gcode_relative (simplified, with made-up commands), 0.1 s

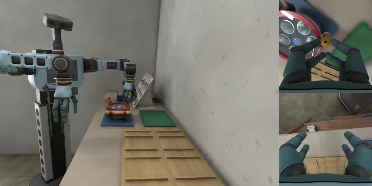R 501 -163 162, 2 0 -100, -66 75 -1, 87, tips 19 -52 131, 19 52 131, -19 52 131, -19 -52 131. L 440 297 125, 0 0 -100, 17 98 0, 19, tips 19 18 131, 19 -17 131, -19 -6 127, -19 6 128. Base. Camera 1146 -446 422, -62 75 -23, 76 65 5

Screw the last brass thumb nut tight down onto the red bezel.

T1 G91 G1 X0.0 Y0.0 Z0.0 A0.0 B0.0 C0.0 S87.7
T2 G91 G1 X-2.3 Y-3.5 Z0.0 A0.0 B0.1 C-11.5 S4.5
